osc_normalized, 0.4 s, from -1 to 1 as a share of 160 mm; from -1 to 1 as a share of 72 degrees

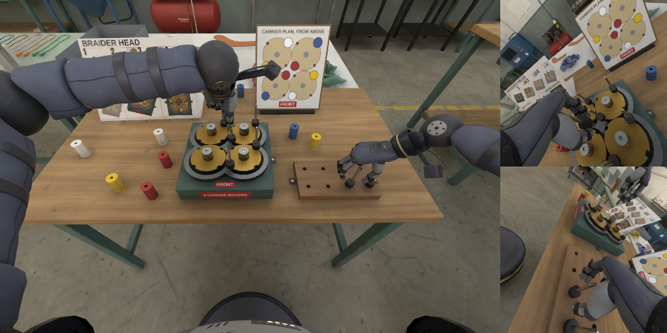R 478 -308 73, 0 0 -100, 30 95 0, 44, tips 15 17 124, 24 76 125, 6 76 125, -10 40 66, -22 39 59. L 574 58 210, 0 0 -100, -98 -18 0, 18, tips 16 -29 124, 24 -62 125, 6 -62 125, -10 -42 56, -22 -42 51. Base. Head 0 52. Camera 126 0 569, 62 0 -78, 0 -100 0

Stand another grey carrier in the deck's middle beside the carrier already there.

[0.000, 0.000, 0.000, 0.000, 0.000, 0.000, 0.08, 0.000, 0.000, 0.000, 0.000, 0.000, 0.000, 0.000, 0.000, 0.000, 0.000, 0.000, 0.000, 0.000, 0.000, 0.000, 0.069, 0.169, -0.347, 0.003, 0.002, 0.020, 0.93, 0.000, 0.000, 0.000, 0.000, 0.000, 0.000, 0.000, 0.000, 0.000, 0.000, 0.000, 0.000, 0.000, 0.000, 0.000, 0.000, 0.000, 0.000, 0.000, 0.000]
